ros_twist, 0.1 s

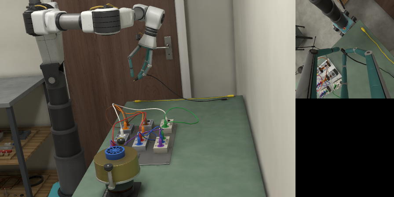R 427 -113 172, -37 -3 -93, 92 14 -38, 18, tips 0 -27 199, 10 3 198, -9 4 198. Base. Camera 516 -1955 664, -3 95 -31, 99 0 -11

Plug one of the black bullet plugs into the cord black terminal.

twist: {linear: {x: 0.072, y: -0.176, z: -0.001}, angular: {x: 0.29, y: -0.75, z: 0.57}}
gripper: {position: 0.003}
thumb: {thumb_x: 0.000, thumb_y: 0.000, thumb_z: 0.000}
index: {index_x: 0.000, index_y: 0.000, index_z: 0.000}
middle: {middle_x: 0.000, middle_y: 0.000, middle_z: 0.000}
cmd_vel: {linear: {x: 0.000, y: 0.000}, angular: {z: 0.00}}
